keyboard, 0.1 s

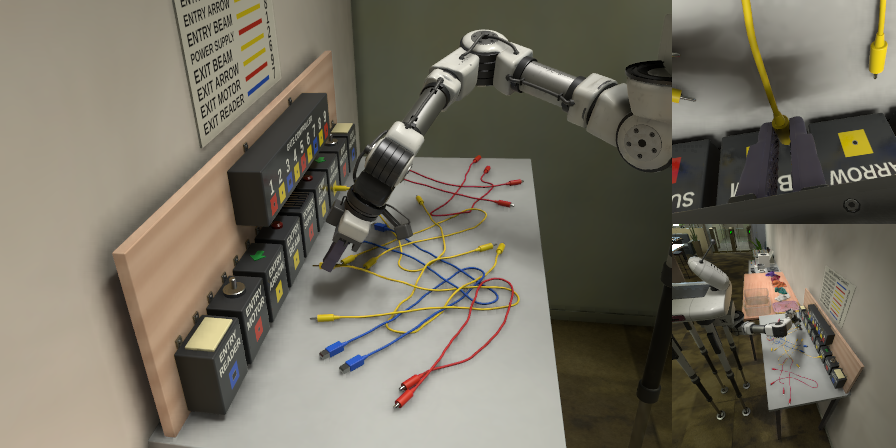R -56 577 952, -51 86 7, -13 0 -99, 11. Base. Camera 643, -4 47 88, 100 8 0

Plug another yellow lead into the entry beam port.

> a8 f3 w12 e2 x11
